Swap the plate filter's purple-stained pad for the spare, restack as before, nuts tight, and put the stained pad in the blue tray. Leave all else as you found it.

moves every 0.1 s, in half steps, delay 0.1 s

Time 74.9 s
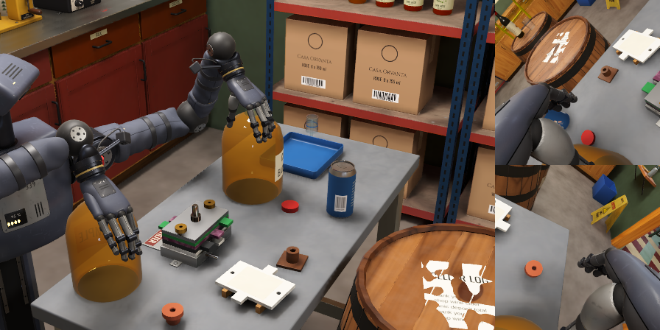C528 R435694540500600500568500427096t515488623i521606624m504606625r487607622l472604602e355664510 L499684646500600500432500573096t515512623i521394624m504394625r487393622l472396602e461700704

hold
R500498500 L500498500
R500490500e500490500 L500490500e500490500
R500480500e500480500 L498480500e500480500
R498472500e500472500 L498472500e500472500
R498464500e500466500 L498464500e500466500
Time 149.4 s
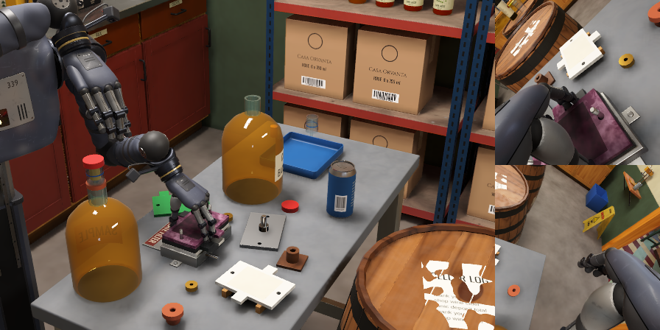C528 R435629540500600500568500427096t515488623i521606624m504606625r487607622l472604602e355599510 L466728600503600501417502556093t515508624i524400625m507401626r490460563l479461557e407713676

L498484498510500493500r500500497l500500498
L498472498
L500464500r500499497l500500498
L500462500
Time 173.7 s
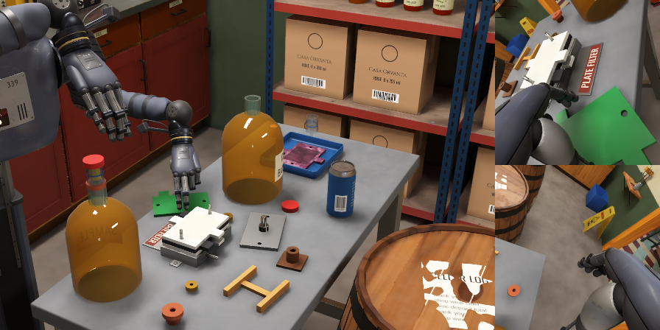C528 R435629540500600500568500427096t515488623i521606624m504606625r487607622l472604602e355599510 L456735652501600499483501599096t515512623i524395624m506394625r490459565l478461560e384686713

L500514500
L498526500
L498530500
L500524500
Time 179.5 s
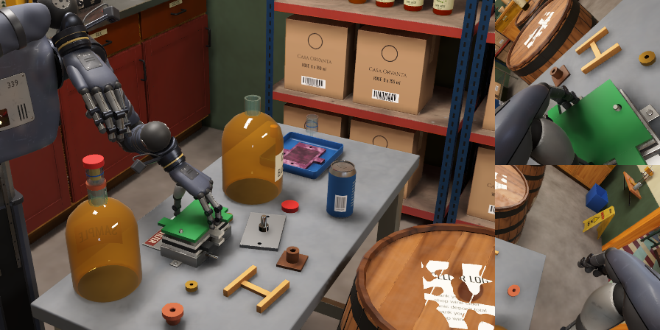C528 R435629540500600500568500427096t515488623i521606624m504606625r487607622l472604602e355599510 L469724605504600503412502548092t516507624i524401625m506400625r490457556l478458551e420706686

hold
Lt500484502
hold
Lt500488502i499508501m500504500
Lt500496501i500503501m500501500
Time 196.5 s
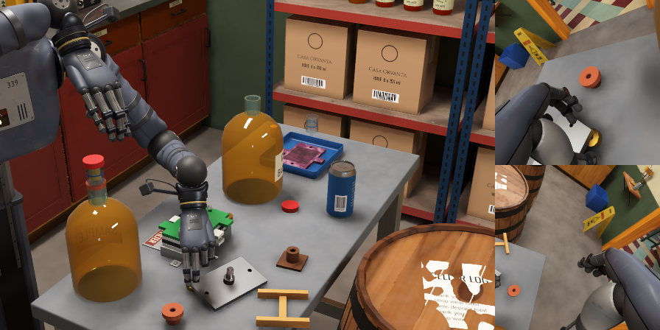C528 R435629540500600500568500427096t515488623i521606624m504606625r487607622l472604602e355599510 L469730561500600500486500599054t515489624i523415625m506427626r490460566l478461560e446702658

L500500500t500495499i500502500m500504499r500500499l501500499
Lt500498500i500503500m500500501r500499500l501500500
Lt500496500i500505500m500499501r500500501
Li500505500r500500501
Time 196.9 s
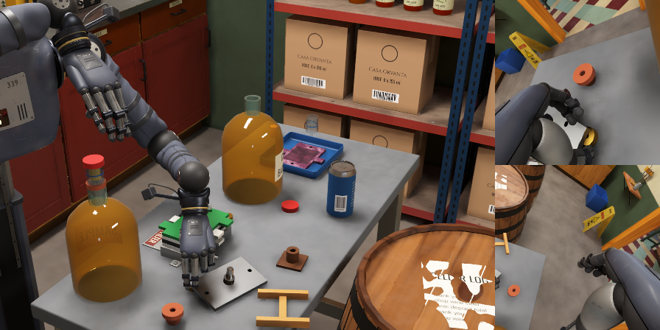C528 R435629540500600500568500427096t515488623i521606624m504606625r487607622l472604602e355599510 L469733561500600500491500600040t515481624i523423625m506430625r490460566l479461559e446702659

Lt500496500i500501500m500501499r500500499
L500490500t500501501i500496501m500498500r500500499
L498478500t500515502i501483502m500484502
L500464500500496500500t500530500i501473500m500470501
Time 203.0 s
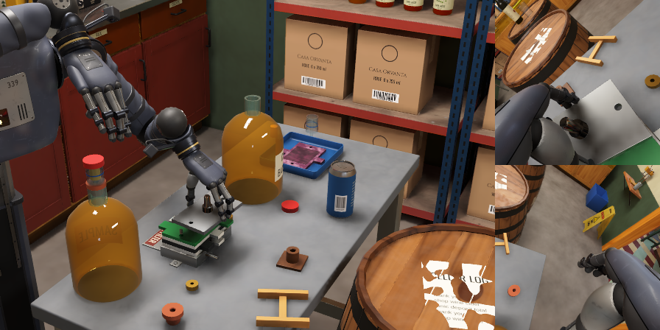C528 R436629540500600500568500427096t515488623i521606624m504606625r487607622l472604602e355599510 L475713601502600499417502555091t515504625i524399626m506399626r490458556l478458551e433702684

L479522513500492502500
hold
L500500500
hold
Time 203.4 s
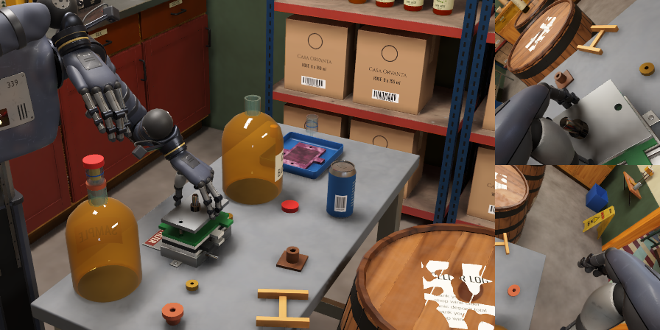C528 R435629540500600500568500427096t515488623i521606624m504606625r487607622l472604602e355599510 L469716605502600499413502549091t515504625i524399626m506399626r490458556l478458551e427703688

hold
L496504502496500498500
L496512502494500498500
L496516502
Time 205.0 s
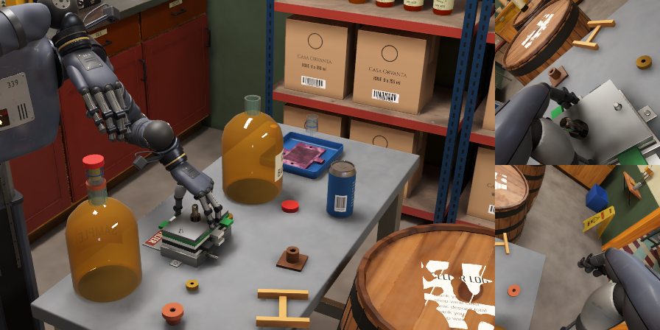C528 R436629540500600500568500427096t515488623i521606624m504606625r487607622l472604602e355599510 L469723606502600497413503549091t516505625i523399625m506399625r490457556l478458551e420703691

hold
L500500500t500486502i500508502m500507501
Lt500499500i500500501m500500501
Lt500501500i500499500m500498500
L500500500500498500500t500502500i500498500m500498500
Lt500503500i500497499m500497500
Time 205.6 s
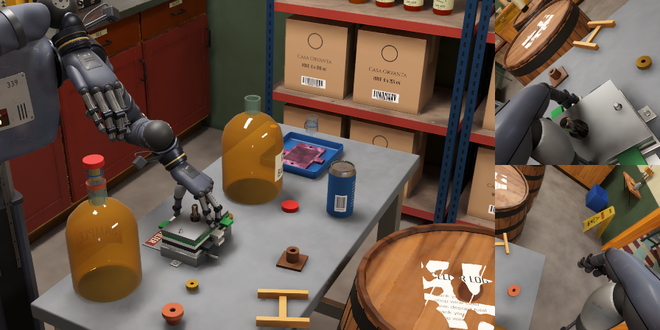C528 R435629540500600500568500427096t515488623i521606624m504606625r487607622l472604602e355599510 L469723606503600497413504549095t515508624i523398626m506397626r490457556l478458551e420703691

Lt500504499i500496499m500497500r500501502l500501501
Lr500502506l501503503
Lr500501504l501502505
Lr500503504l500501503
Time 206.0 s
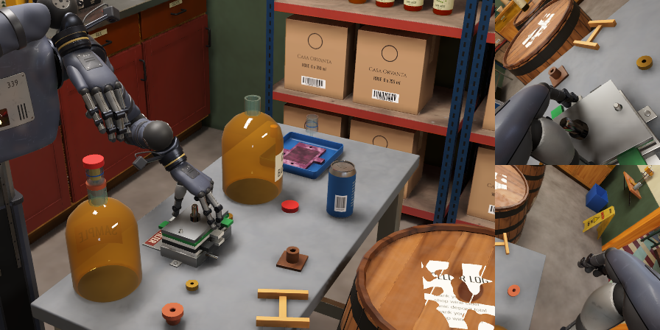C528 R435629540500600500568500427096t515488623i521606624m504606625r487607622l472604602e355599510 L469724606502600497413504549096t515512623i523395625m506394626r490459559l478461553e420703691

Lr500501505l500500502
Ll500500502
Lr500499503
Lr500500502l501500502
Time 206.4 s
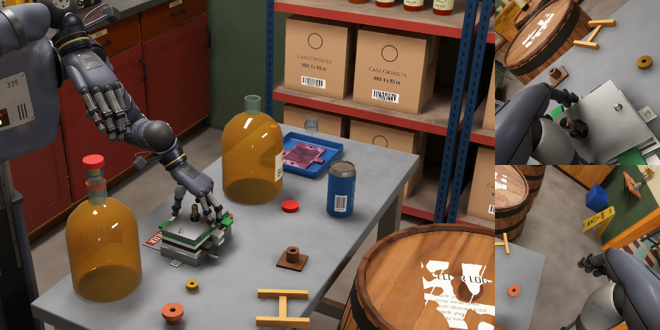C528 R435629540500600500568500427096t515488623i521606624m504606625r487607622l472604602e355599510 L469724606502600497413504549096t515512623i523396625m506394626r490460564l478461556e420703691

hold
Ll500500502
L500500500
Ll500500501
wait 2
L500478500
L502456500500502500500
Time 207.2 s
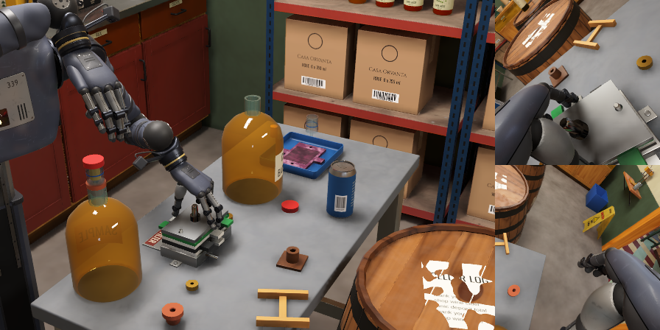C528 R435629540500600500568500427096t515488623i521606624m504606625r487607622l472604602e355599510 L469723606502600497413503549096t515512623i523396625m506394626r490460566l479461559e420703691

L507438492500510500500
L511436485500516500500
L509458489
L504484496
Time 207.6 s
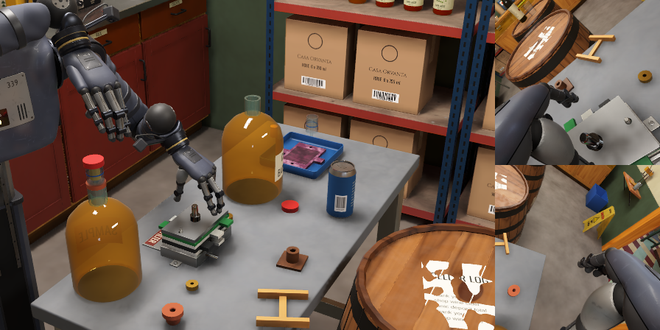C528 R435629540500600500568500427096t515488623i521606624m504606625r487607622l472604602e355599510 L471711604502600496417504555096t515512623i523396625m506394626r490460566l479461559e428702688

hold
hold
L524490472502516500500t500496501i500504501m500503500
L550482441502532500500t500489502i500512501m500511500
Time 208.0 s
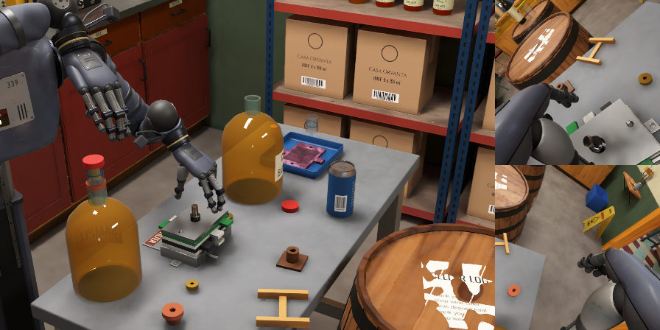C528 R435629540500600500568500427096t515488623i521606624m504606625r487607622l472604602e355599510 L471710604502600496417504555096t515512623i523396625m506394626r490460566l479461559e430701687

L565484422502536502500t500488501m501511500
L569492418500536502500t500488500i500507499m501511500
L569494418500536500500t500490500i500507499m500511500
L567496420500534498500t499489500i500509500m500512500
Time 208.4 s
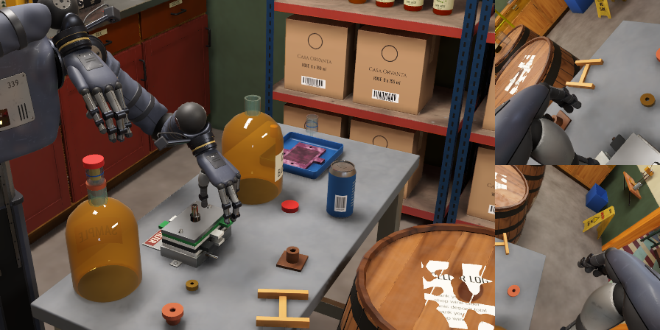C528 R436629540500600500568500427096t515488623i521606624m504606625r487607622l472604602e355599510 L485707587500600498435502576074t516497625i523409626m507408626r490460566l479461559e446697676

L567498418500534498500t500488500i500510500m500512500
L567502418500534500500t500490500i500511500m500512500
L567510420500536500500t500491500i500511500m500511500
L563518424498536500500t500492500i500505500m500506500
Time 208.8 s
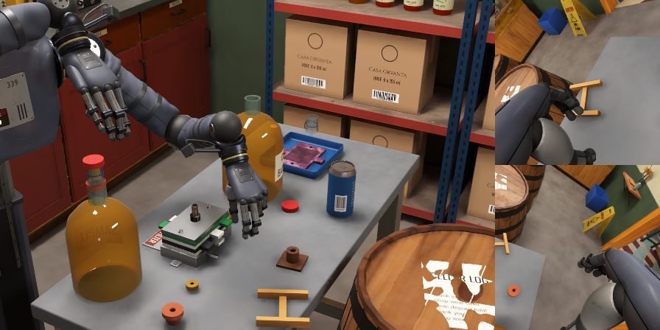C528 R435629540500600500568500427096t515488623i521606624m504606625r487607622l472604602e355599510 L500707570500600499456501590046t515484625i523422626m506424626r490460566l479461559e457692660

L552532435498538498500t500497500i500505500m500503500
L543548445500538498500t500501500i500502500
L532568460500538498500t500497499i500505499m500503499r500500499
L522582471500536498500t500498500i500501500m500500499r500499500
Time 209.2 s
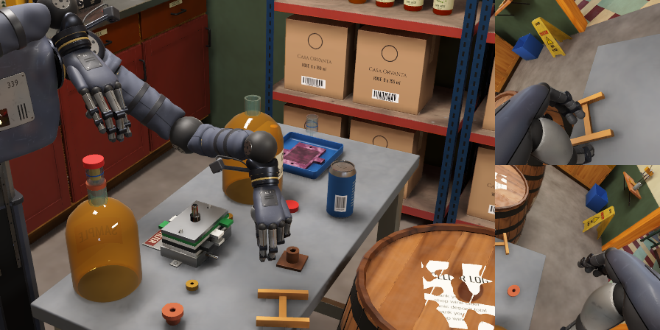C528 R436629540500600500568500427096t515488623i521606624m504606625r487607622l472604602e355599510 L510713558499600499479501598037t515480625i523428626m506428626r490460566l479461559e463686645

L513586483500532498500
L505576492500526498500m500499500
L500546498500516498500
L498516502r500501500
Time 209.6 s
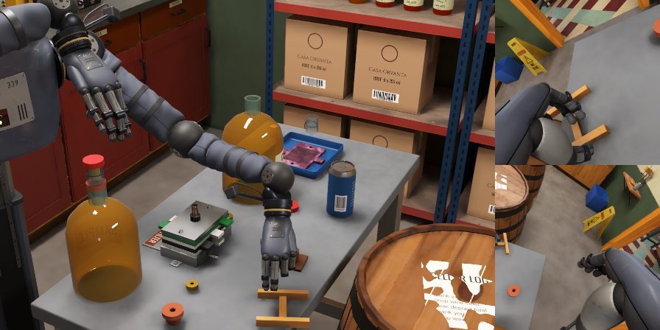C528 R436629540500600500568500427096t515488623i521606624m504606625r487607622l472604602e355599510 L513732554500600500504500600034t515478625i523429626m506428625r490459566l479461559e463685635

hold
hold
L498514500t500496500i500503500m500503501
L498528500t500495499i500503499m500501500
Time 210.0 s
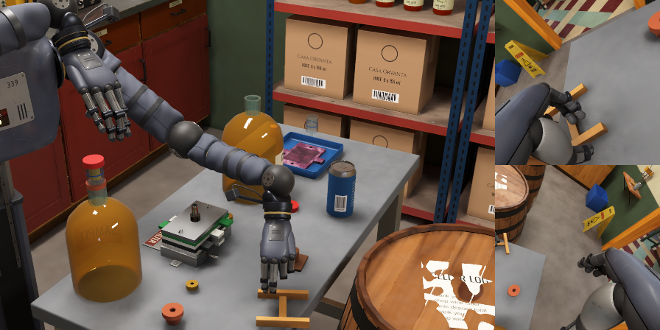C528 R435629540500600500568500427096t515488623i521606624m504606625r487607622l472604602e355599510 L513732554501600499505500600034t515478625i523429626m506429625r490460566l479461559e462685635

L498532500t500497500m500503500
L498526500i500501500
L498514500
hold
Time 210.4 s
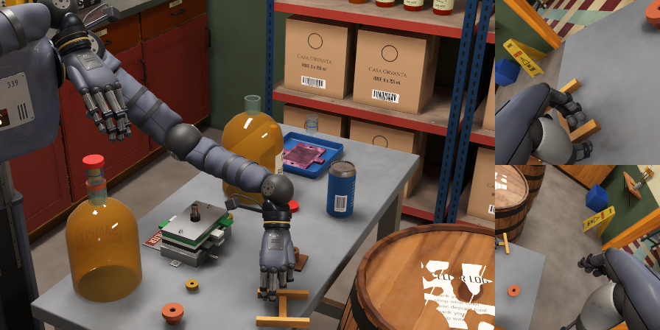C528 R436629540500600500568500427096t515488623i521606624m504606625r487607622l472604602e355599510 L512739554500600500505500600027t515474625i523432625m506432625r490460566l479461559e461686634

hold
Lt500495500i500504500m500504500
Lt500494500i500505500m500505500
Lt500494500i500506500m500505500
Lt500495500i500506500m500505500
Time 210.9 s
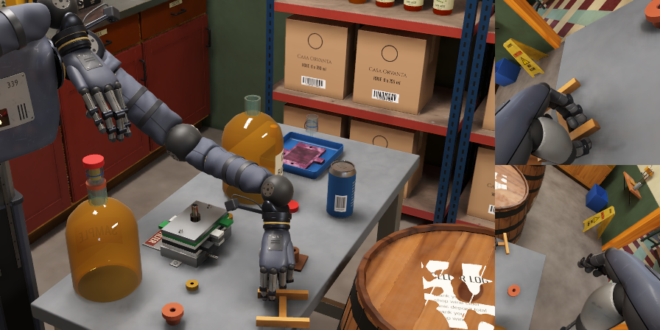C528 R435629540500600500568500427096t515488623i521606624m504606625r487607622l472604602e355599510 L512739554501600500505500600020t515470625i523435626m506435625r490460566l479461559e461686634

Lt500495500i500506500m500505500
Lt500495500i500506500m500505500
Lt500499500i500501500m500505500
Lt500495498i500503499m500501499
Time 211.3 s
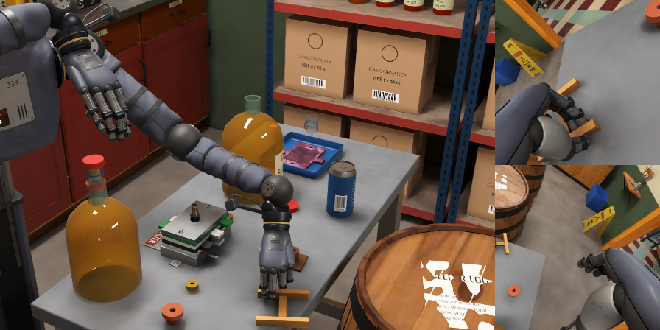C528 R435629540500600500568500427096t515488623i521606624m504606625r487607622l472604602e355599510 L512738554501600500505500600010t515466625i524442626m506441626r490460566l479461559e461686634

Lt501489496i499505498m500503498r500499498l500500499
Lt501484494i499507497m499505497r500500497l501500497
Lt501484495i499508497m499507497r500500497
L496498502500496500500r500500497l501499497
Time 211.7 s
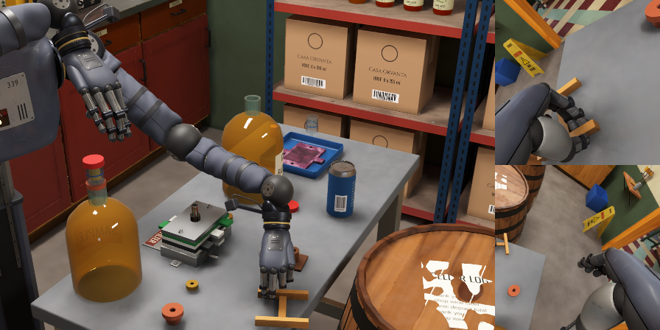C528 R436629540500600500568500427096t515488623i521606624m504606625r487607622l472604602e355599510 L513739554501600500505500600008t515464624i524442626m506441625r490460564l479461557e461686634

L490494503500490500500r500500497
L484494505500482500500r500500497l500500498
L478496507500476500500r500500497l500500498
L473498510500470500500
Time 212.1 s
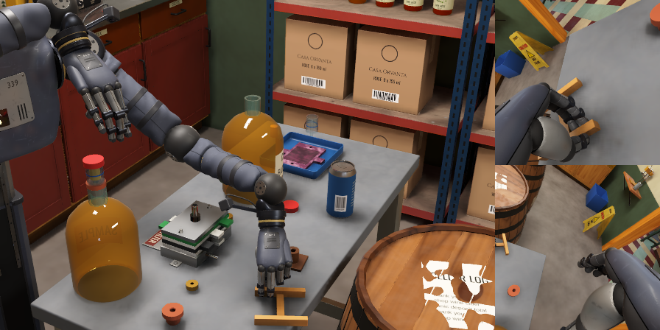C528 R436629540500600500568500427096t515488623i521606624m504606625r487607622l472604602e355599510 L511738555501600500498500600008t515464624i524442625m506441625r491460561l479460555e460688637

L471498510500466500500r500499497l500499498
L469500510500464500500
L468500508500462500500
L468500508500462500500t502486495i498508497r499499499l500499499
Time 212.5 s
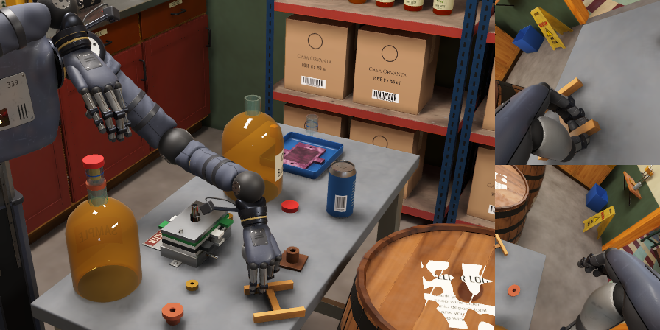C528 R435629540500600500568500427096t515488623i521606624m504606625r487607622l472604602e355599510 L504738557501600500471500596008t515464624i524442625m506441625r491459557l479460552e455695645

L470498508498462500500
L472500506498462502500
L474500506500462502500r500499499l500499499
L474500506502464500500
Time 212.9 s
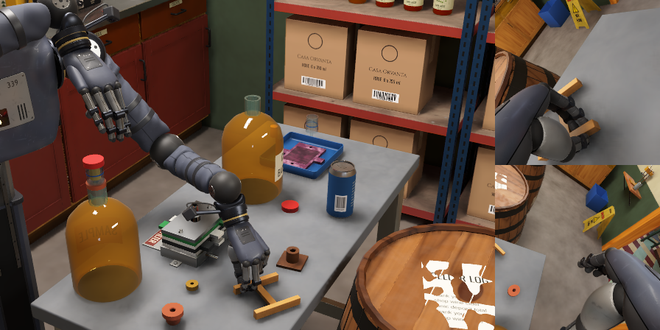C528 R435629540500600500568500427096t515488623i521606624m504606625r487607622l472604602e355599510 L498737559500600499445501584008t515464624i524442625m506441625r490458557l478459552e449700649

L476500505502464500500
L480502503500468500500
L484502503500474500500
L488504503500480500500
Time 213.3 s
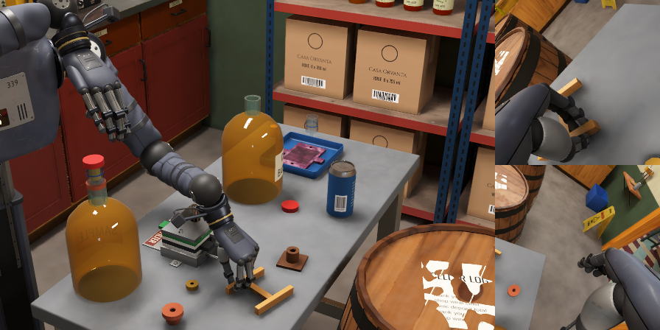C528 R435629540500600500568500427096t515488623i521606624m504606625r487607622l472604602e355599510 L493738560500600500426500567008t515464624i524442625m506441625r490458556l478458551e442705648

L492504502500484500500
L494504500
L498500500
hold
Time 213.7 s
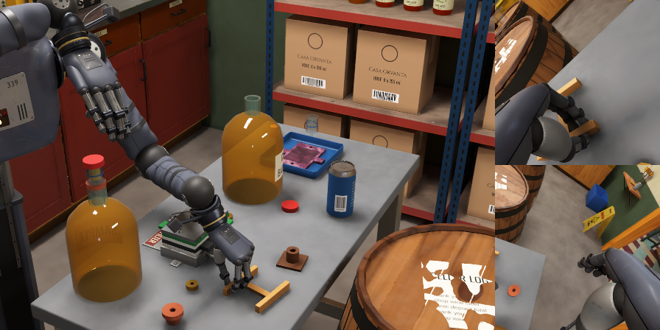C528 R435629540500600500568500427096t515488623i521606624m504606625r487607622l472604602e355599510 L492738560500600499420500560008t515464624i524442625m506441625r490458556l478458551e439707647

hold
L500500500t501493498i499504499m500503499
Lt499500500i500501500m500501500
Lt500501500i500498500m500498500
Lt500502500i500497500m500497500
Lt500503500i500496500m500496500
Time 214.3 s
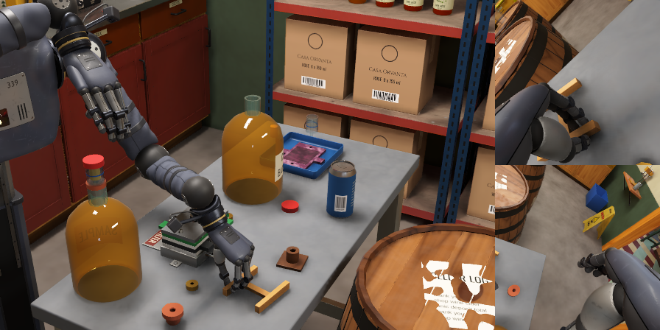C528 R435629540500600500568500427096t515488623i521606624m504606625r487607622l472604602e355599510 L492738560500600500420500560011t515466625i524441626m506441626r490458556l478458551e439707647

Lt500508500i500492500m500493500r500501502l500501501
Lt500511500i500489500m500489500r500503503l501502505
Lr500501506l500502503
Lm500495500r500501504l501502505
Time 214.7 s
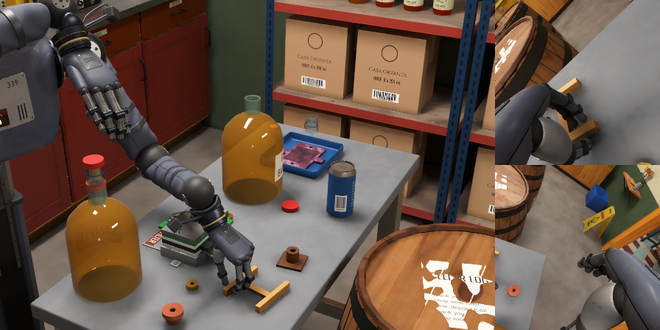C528 R435629540500600500568500427096t515488623i521606624m504606625r487607622l472604602e355599510 L492738560500600500420500560026t515474625i524433626m506432625r490459558l478459552e439707647

Lr500500503l500501504
Lr500500502l501501504
Lr500500502
L500490500r500500502
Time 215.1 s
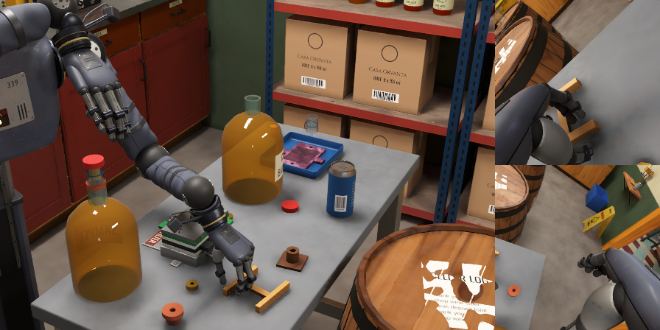C528 R435629540500600500568500427096t515488623i521606624m504606625r487607622l472604602e355599510 L492738560500600500420500560036t515478625i524428626m506428626r490460563l478461558e439707647

L498472500500504500500r500500502l500500501
L494460500500514500500r500500502
L486460501500526500500
L476468503500534500500
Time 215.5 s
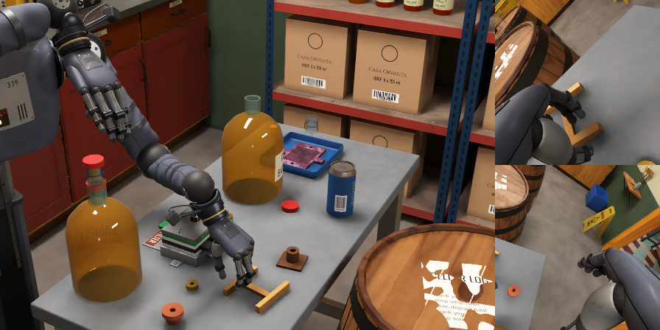C528 R435629540500600500568500427096t515488623i521606624m504606625r487607622l472604602e355599510 L492735560500600500422500562036t515478625i524428626m506428626r490460565l479461559e441706647

L466478504500536500500
L460486504500536500500
L454490505500536500500
L452494503500536502500
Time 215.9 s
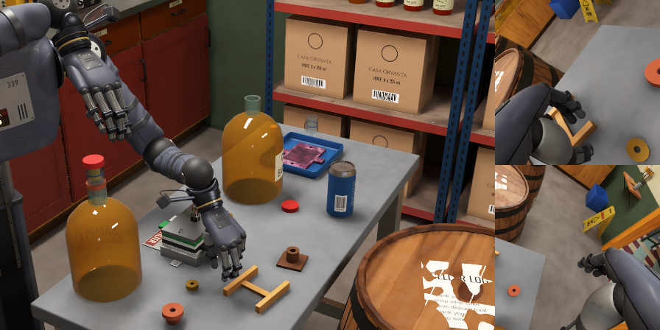C528 R436629540500600500568500427096t515488623i521606624m504606625r487607622l472604602e355599510 L485728561501600500442501581036t515478625i524428626m506428626r490460566l479461560e444704652

L452500503500536502500
L454504505500536500500
L460510504500536500500
L468518502500536502500
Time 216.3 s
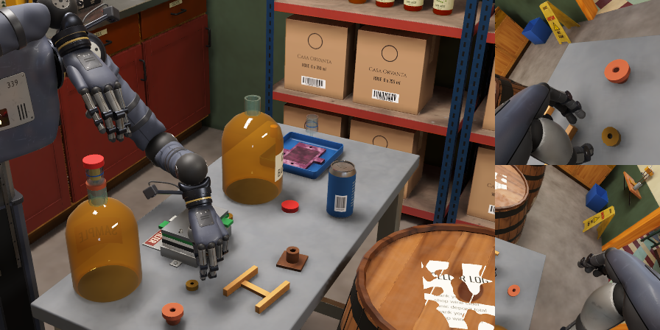C528 R435629540500600500568500427096t515488623i521606624m504606625r487607622l472604602e355599510 L475728561501600500466501594036t515478625i524428626m506428626r490460566l479461560e445703657

L476528501500536502500
L486524501500526500500
L496512500500512500500
hold
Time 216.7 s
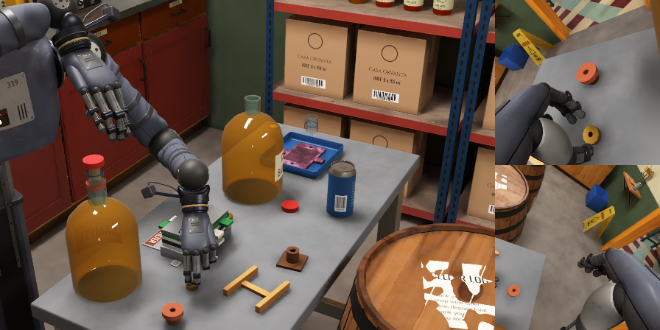C528 R435629540500600500568500427096t515488623i521606624m504606625r487607622l472604602e355599510 L470732562500600500488500599036t515478625i524428626m506428626r490460566l479461560e446701660

hold
L498514500500500500500
L498526500
L498530500
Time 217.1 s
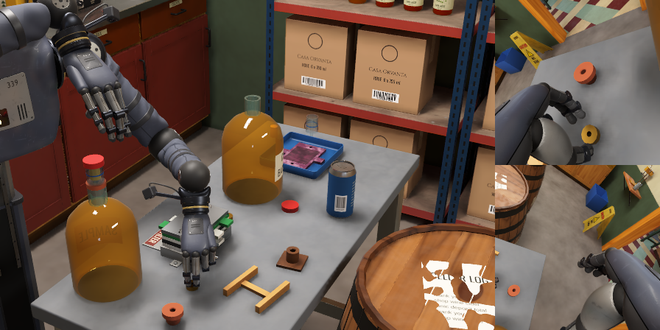C528 R435629540500600500568500427096t515488623i521606624m504606625r487607622l472604602e355599510 L470733562500600500491500600036t515478625i524428626m506428626r490460566l479461560e446701660

L500524500
L500514500
hold
hold
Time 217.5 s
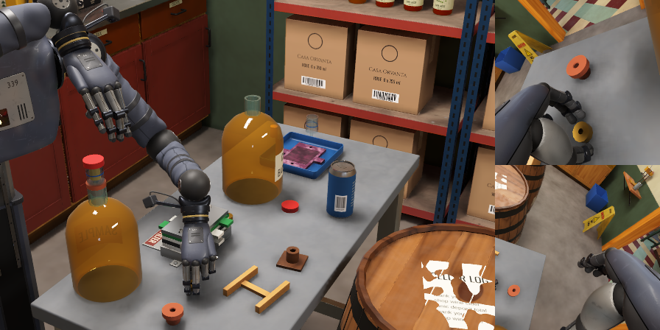C528 R435629540500600500568500427096t515488623i521606624m504606625r487607622l472604602e355599510 L469739562500600500491500600036t515478625i524428626m506428626r490460566l479461560e445702660

hold
Lt500494500i500506500m500509500
Lm500511500
Lt500494500i500506500m500506500
Lt500499500i500504500
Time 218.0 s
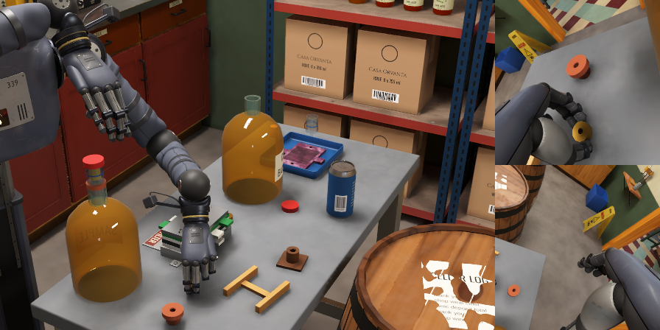C528 R435629540500600500568500427096t515488623i521606624m504606625r487607622l472604602e355599510 L469739562500600500491500600026t515475625i524432626m506434626r490460566l479461560e445702660

Lt501494498i499503499m500502498l500500499
Lt501489497i499504498m500506497r500500497l501500497
L500494500t501488497
L500480500i499505498r500500497l501499497
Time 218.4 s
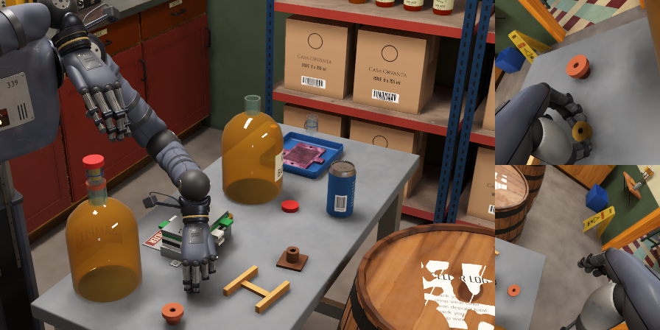C528 R435629540500600500568500427096t515488623i521606624m504606625r487607622l472604602e355599510 L469739562500600500491500600023t515473624i524435625m506436625r490460564l479461558e445702660

L498464504500494500500r500500497l501500497
L497452510500484500500r500500497l500500498e494504506
L494446524500474500500i500505499r500500497l500500498
L488444539500466500500
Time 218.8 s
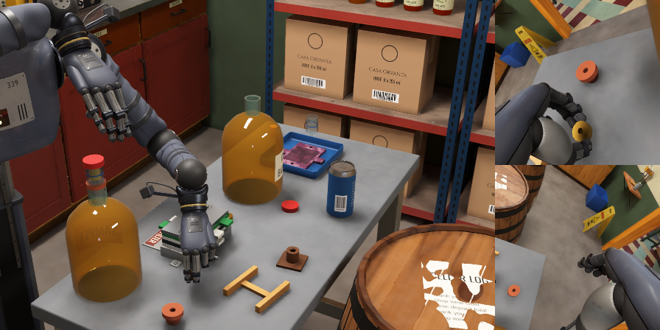C528 R436629540500600500568500427096t515488623i521606624m504606625r487607622l472604602e355599510 L469731563500600500483500599022t515473624i523435625m506436625r490460561l479461555e445702661

L485444553500462500500t500488497m500506498r500499497l500499498
L486446561500462500500t500487497i499506499m500507498l500499498
L484450565500462500500t500485496i499507499
L484456567502462500500i499508498m499508497r499499499l500499499
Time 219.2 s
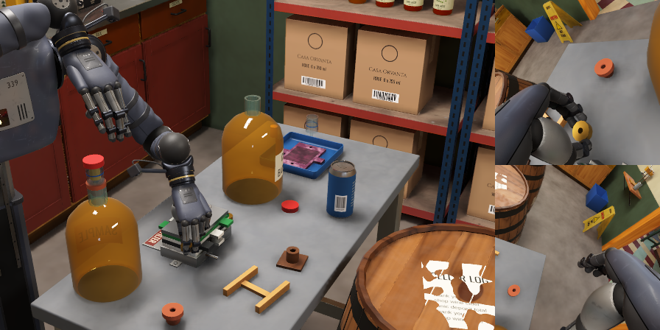C528 R435629540500600500568500427096t515488623i521606624m504606625r487607622l472604602e355599510 L466719575501600499457501590022t515472624i524435625m506436625r491460558l479460552e441703668

L484464563502462500500t501485496
L484474559502462500500r500499499l500499499
L487492549500464502500
L490512535500466502500
